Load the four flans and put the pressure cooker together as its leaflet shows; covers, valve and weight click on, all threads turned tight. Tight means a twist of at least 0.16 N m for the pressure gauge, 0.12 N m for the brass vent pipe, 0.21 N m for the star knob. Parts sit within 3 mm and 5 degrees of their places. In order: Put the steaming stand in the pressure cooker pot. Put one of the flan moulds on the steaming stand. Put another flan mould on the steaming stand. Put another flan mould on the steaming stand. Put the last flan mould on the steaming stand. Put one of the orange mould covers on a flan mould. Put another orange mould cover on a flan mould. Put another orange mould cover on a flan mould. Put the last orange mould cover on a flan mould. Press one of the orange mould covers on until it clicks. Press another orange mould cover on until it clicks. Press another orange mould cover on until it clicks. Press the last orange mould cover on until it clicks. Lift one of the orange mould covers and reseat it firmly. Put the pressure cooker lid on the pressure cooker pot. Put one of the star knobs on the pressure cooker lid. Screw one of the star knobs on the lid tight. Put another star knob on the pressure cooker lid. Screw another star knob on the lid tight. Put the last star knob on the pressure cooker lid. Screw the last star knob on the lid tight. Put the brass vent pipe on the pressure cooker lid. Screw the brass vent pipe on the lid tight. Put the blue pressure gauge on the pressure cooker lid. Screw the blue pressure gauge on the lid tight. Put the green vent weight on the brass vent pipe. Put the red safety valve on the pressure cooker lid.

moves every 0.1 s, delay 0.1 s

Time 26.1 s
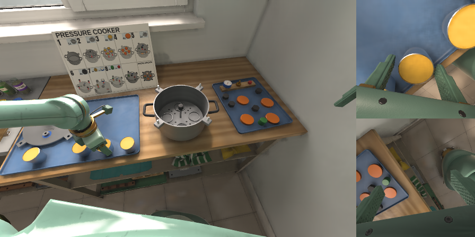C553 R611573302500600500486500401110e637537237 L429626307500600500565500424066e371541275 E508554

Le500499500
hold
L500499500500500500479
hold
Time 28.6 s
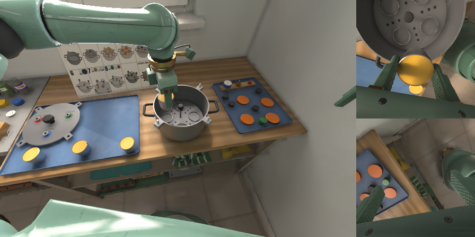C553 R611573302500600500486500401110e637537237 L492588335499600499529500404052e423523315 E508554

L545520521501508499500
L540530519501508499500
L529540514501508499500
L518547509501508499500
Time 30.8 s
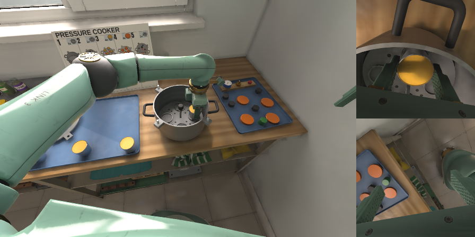C553 R611573302500600500486500401110e637537237 L518620346500600500507500400052e454548315 E508554

L499507499
L500504499
hold
hold
L500500500500500500514
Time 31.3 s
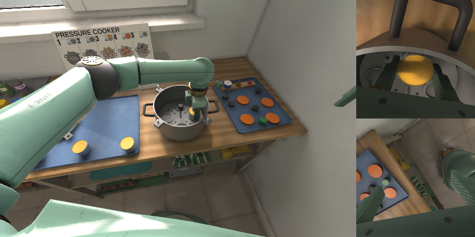C553 R611573302500600500486500401110e637537237 L518622346500600501508501400052e454550315 E508554

hold
hold
hold
L500497499
L500482499
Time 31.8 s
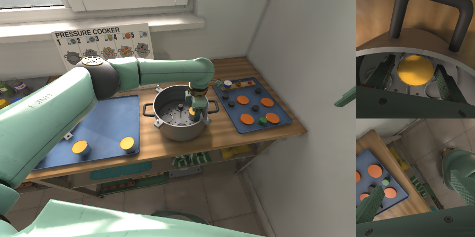C553 R611573302500600500486500401110e637537237 L518622346500600500508500400066e454550315 E508554

L499466499
L498455499500501500500e493471504
L496451497499502500500e492468504
L481459489499507500500
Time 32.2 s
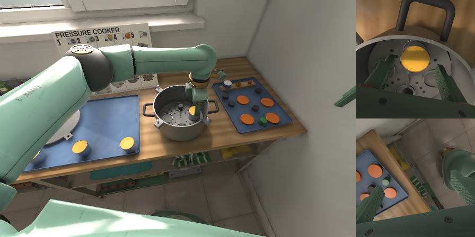C553 R611573302500600500486500401110e637537237 L518610346500600501507501400066e452542316 E508554

L464472480500512500500
L450481473500514500500
L444488469499515501500
L442493468499516501500
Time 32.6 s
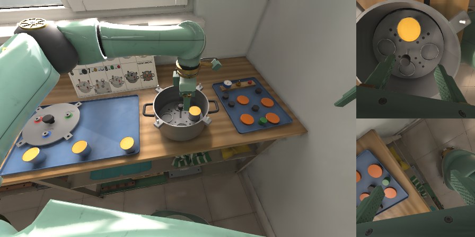C553 R611573302500600500486500401110e637537237 L505596339501600501493501400066e435533317 E508554

L443496468499516501500
L442499468499516501500
L442503468499516501500
L443509469499516501500
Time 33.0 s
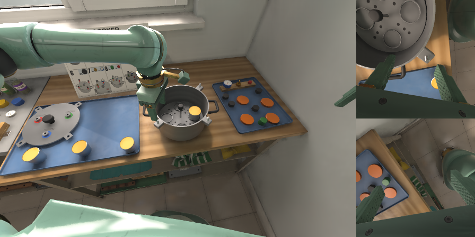C553 R611573302500600500486500401110e637537237 L480594325501600501469501405066e408532311 E508554

L444516469499516502500
L452528473500516502500
L461538479500515501500
L476538487499512501500
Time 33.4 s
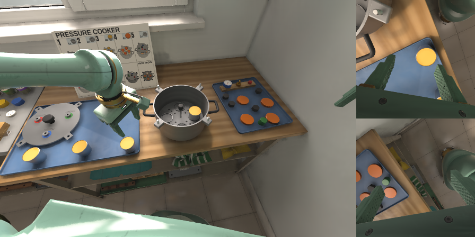C553 R611573302500600500486500401110e637537237 L457601313500600501448501415066e387538296 E508554

L490530494499508501500
L498517498500504500500
hold
L499500500
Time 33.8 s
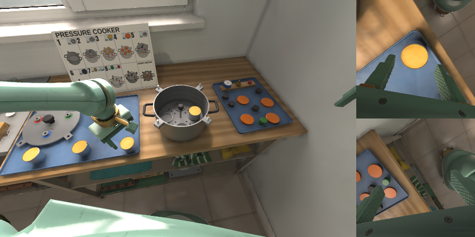C553 R611573302500600500486500401110e637537237 L451614309500600500437500422066e382545291 E508554

hold
L500502500
L501513501
L501524501
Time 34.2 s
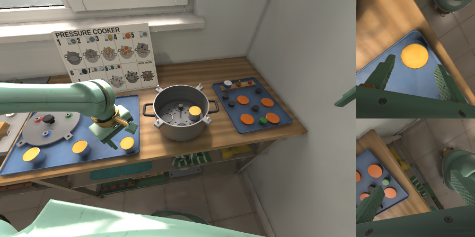C553 R611573302500600500486500401110e637537237 L451614309500600500437500422066e382545290 E508554

L500527501
L500523500
L500513500
hold
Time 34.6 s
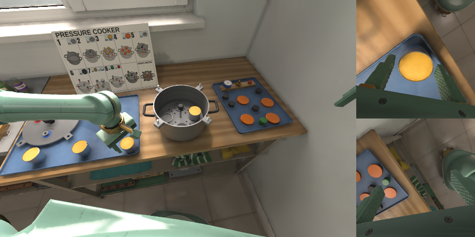C553 R611573302500600500486500401110e637537237 L451625310500600500437500422066e383551291 E508554

hold
hold
L500500499
L500500499500500500479
hold
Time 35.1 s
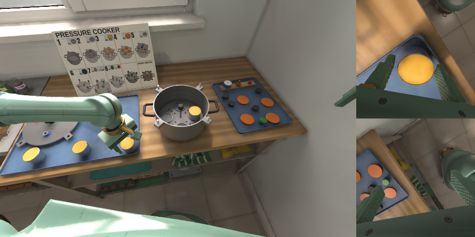C553 R611573302500600500486500401110e637537237 L451626310500600500437500422064e383551291 E508554

hold
hold
L500497500
L500483500500500500490
L500467500500501500500
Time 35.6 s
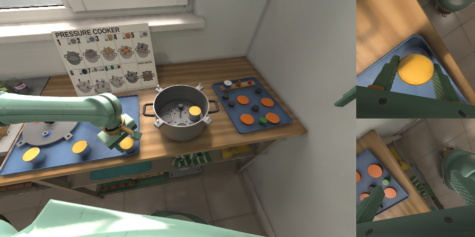C553 R611573302500600500486500401110e637537237 L451625309500600500437500422053e383551291 E508554

L503454502500505501500
L509449507500510501500
L518451517500512500500
L525458525500513500500
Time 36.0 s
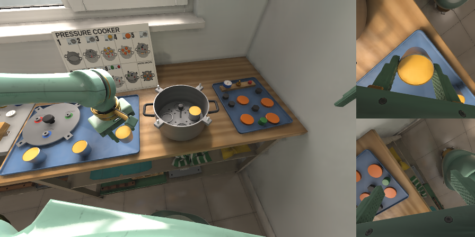C553 R611573302500600500486500401110e637537237 L454606312500600501430501429053e383543293 E508554

L531466531500514500500
L536472535500514500500
L537478537500513500500
L538482539501513500500
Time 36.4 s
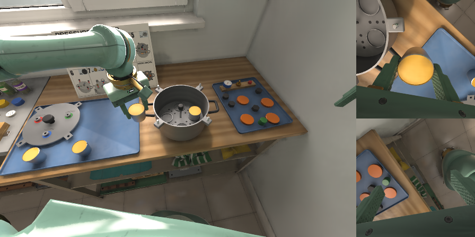C553 R611573302500600500486500401110e637537237 L468592326500600499417500445053e396536304 E508554

L539487539501513500500
L540490540501513499500
L540497540501513499500
L539506539502513500500
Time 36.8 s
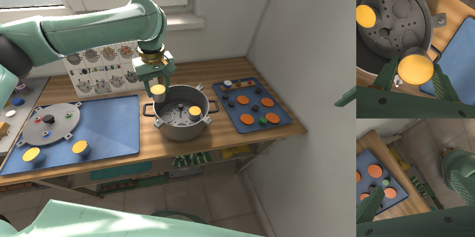C553 R611573302500600500486500401110e637537237 L484587344500600499408499462053e415534314 E508554

L536520536502513500500
L530532532502513499500
L520543523502513499500
L512549514502513500500e523528496
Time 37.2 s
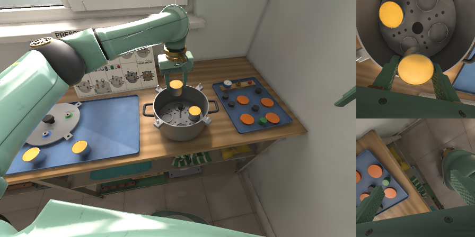C553 R611573302500600500486500401110e637537237 L499597358500600499402500481053e437541317 E508554

L505544507502509500500
L501533502501504500500
L498519500
hold
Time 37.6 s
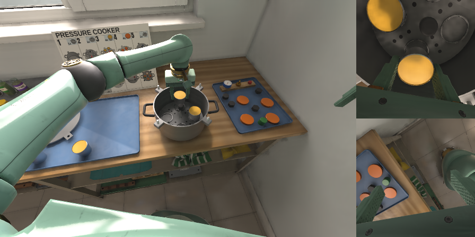C553 R611573302500600500486500401110e637537237 L501614361500600499400500492053e445552316 E508554

hold
hold
L500507500
L500515500
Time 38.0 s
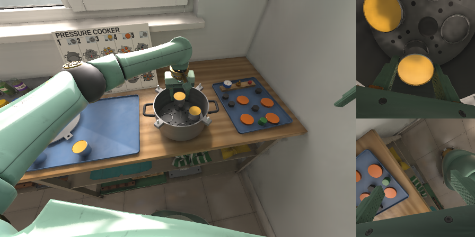C553 R611573302500600500486500401110e637537237 L501615361500600500400500492053e445553316 E508554

L500515499
L499511499
L499508500
L500507500
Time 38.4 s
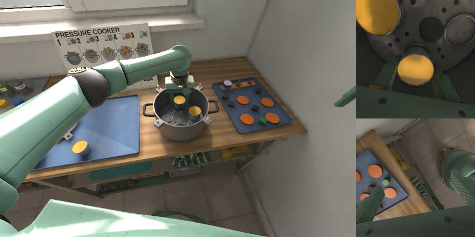C553 R611573302500600500486500401110e637537237 L501621361500600500400500492053e446556315 E508554

L500504500
hold
hold
L499502499500500500513
hold
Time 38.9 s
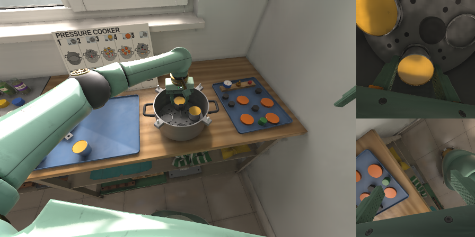C553 R611573302500600500486500401110e637537237 L501623361500600500400500492053e446557315 E508554

hold
L500499500
L500496500
L500482500
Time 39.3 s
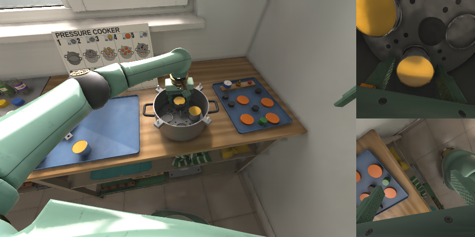C553 R611573302500600500486500401110e637537237 L501623361500600500400500492066e446557314 E508554

L500465499
L499452498500501500500
L496446496
L481454488500502500500e470473504
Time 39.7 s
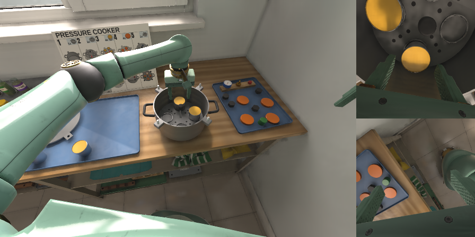C553 R611573302500600500486500401110e637537237 L501610361500600500400500493066e444551316 E508554

L465468479500504500500
L452484472499504500500
L447497468499504500500
L446505467499504501500
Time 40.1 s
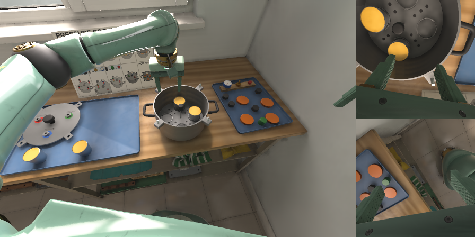C553 R611574302500600500486500401110e637537237 L488596353501600501400501497066e425543316 E508554

L446508467499504501500
L446510468498505501500
L445512467498505501500
L446514468499504501500
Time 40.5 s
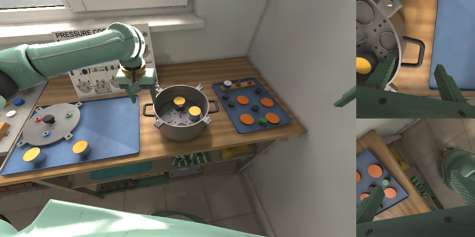C553 R611574302500600500486500401110e637537237 L465599339500600501400500504066e400545306 E508554

L447516468499504500500
L450520469499504500500
L454523472499504501500
L467523481500503501500
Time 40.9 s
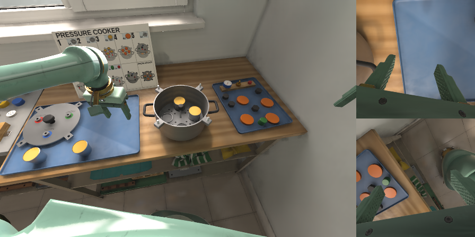C553 R611574302500600500486500401110e637537237 L443606326501600501400501510066e380547288 E508554

L482522490500502501500
L493514496
hold
hold
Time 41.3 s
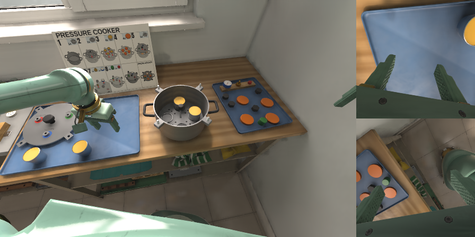C553 R611574302500600500486500401110e637537237 L433614320500600500401500513066e374548279 E508554

hold
B501499504
B504498517
B508497534
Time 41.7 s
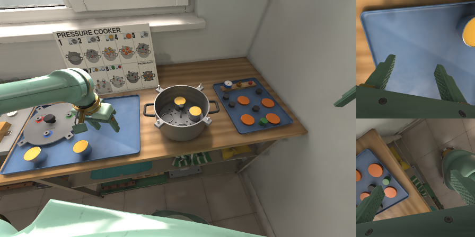C553 R611573302500600500486500401110e637537236 L433614320500600500401500513066e374548280 E508554

B512495548
B515494559
B516494564
B516493564
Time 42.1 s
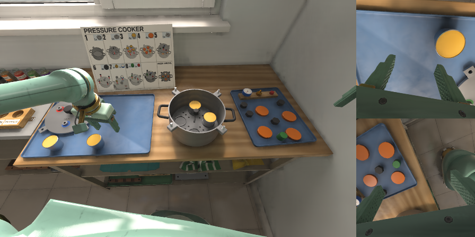C553 R611574302500600500486500401110e637537233 L433614320500600500401499513066e375548282 E508554

B513494556
B511496546
B507497529
B503498513
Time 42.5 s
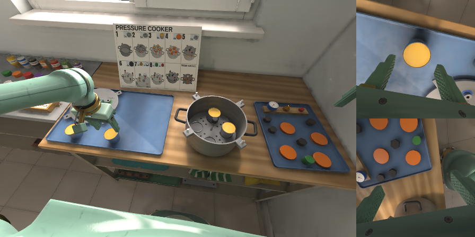C553 R611574302500600500486500401110e637537235 L433614320500600500401500513066e375548280 E508554

hold
hold
hold
L500502500
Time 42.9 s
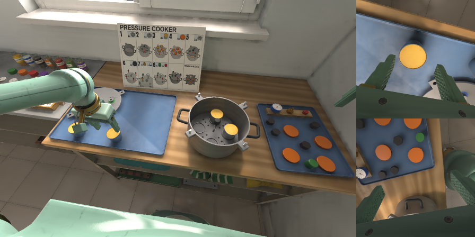C553 R611574302500600500486500401110e637537237 L433614320500600500401500513066e374548279 E508554

L503513500500501500500
L504524501
L503527501500501499500
L501523501
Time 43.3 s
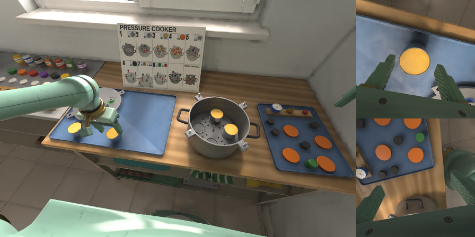C553 R611574302500600500486500401110e637537237 L434622321500600500401500514066e375551280 E508554

L500513500
hold
L500500499
hold
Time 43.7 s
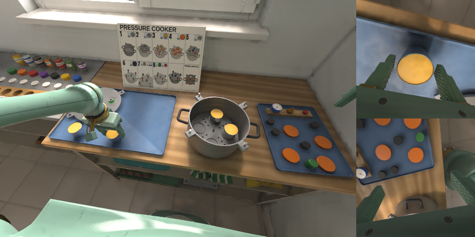C553 R611574302500600500486500401110e637537237 L435627321500600500401500515066e376553281 E508554

L500500500500500500479
hold
hold
hold
L500497499
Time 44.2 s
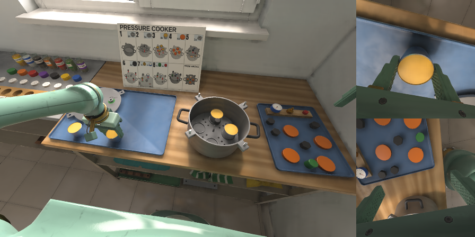C553 R611574302500600500486500401110e637537237 L435627321500600500401500515053e376553281 E508554

L500484499
L503470499500500500490
L515464498
L530464497499501500500
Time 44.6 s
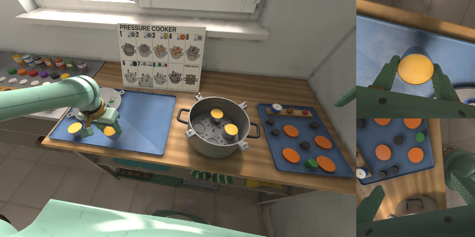C553 R611573302500600500486500401110e637537237 L436618320500600500401500515053e376551281 E508554

L542469496499502500500
L548474495500502500500
L551477494500502500500
L552478494
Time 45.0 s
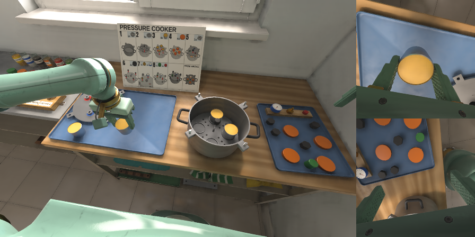C553 R611574302500600500486500401110e637537237 L454606319500600500401500517053e384549292 E508554

L554479495500501500500
L554480495500502500500
L553481494
L553481494500502499500
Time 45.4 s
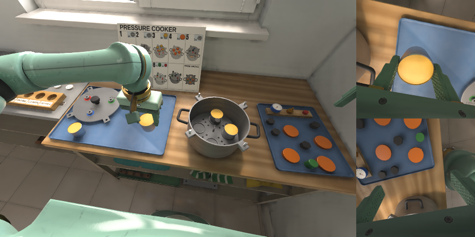C553 R611574302500600500486500401110e637537237 L477597317499600500402499519053e403545307 E508554

L553481494
L554482495500502499500
L554484495
L554488495500501499500
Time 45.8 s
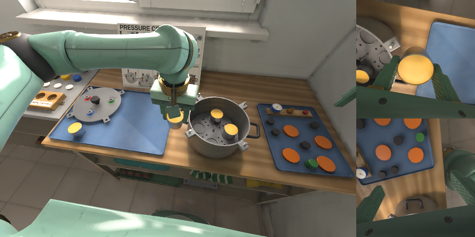C553 R611574302500600500486500401110e637537237 L501589315499600500402499522053e425538316 E508554

L554496495500502499500
L554504495
L548520496500501499500
L539534497500502499500
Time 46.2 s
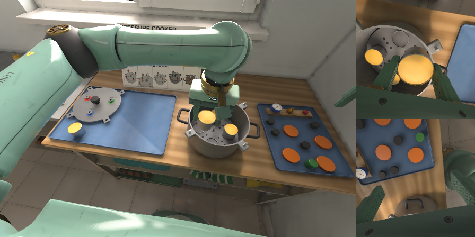C553 R611574302500600500486500401110e637537237 L524589313499600500403499523053e449536317 E508554

L525546498
L513551500501501499500
L504544501
L500533501
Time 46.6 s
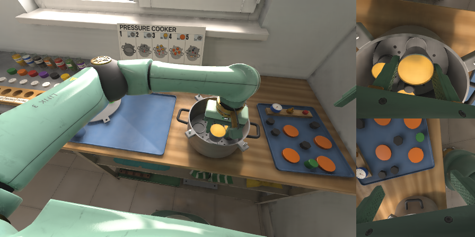C553 R611574302500600500486500401110e637537237 L534609312499600499403499525053e461549314 E508554

L499519500
L499506500
hold
hold
L498507500
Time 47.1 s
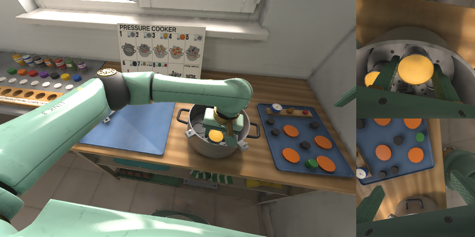C553 R611574302500600500486500401110e637537237 L534615312500600500403500526053e461555312 E508554

L497514500
L498513500
L499509500
L500508500
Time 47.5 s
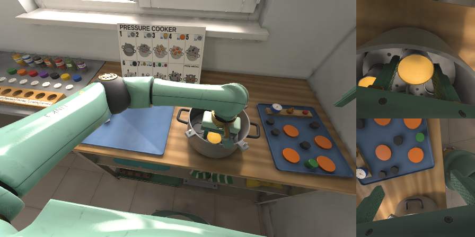C553 R611574302500600500486500401110e637537237 L533620312500600500403500526053e461558311 E508554

L500508500
hold
hold
hold
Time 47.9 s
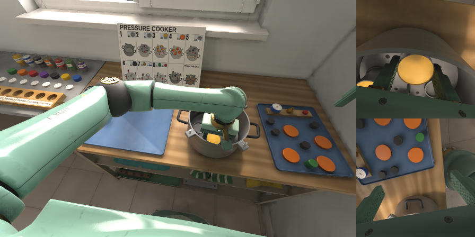C553 R611574302500600500486500401110e637537237 L533622313500600500403500526053e461560311 E508554

L499502499500500500513
hold
hold
hold
hold
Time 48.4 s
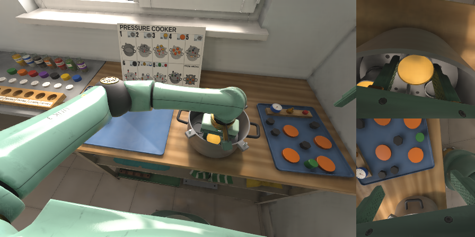C553 R611574302500600500486500401110e637537237 L533622312500600501403500526058e461560311 E508554

hold
L500496500
L500481500
L499464499
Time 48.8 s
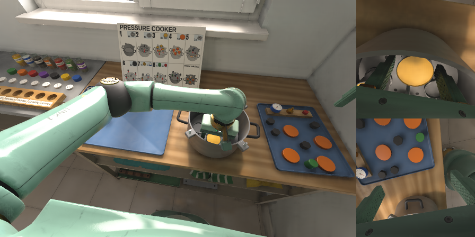C553 R611574302500600500486500401110e637537237 L533622312500600500403500526066e461560311 E508554

L498450499
L494444499499498500500
L476454501499496500500
L456466504500494500500
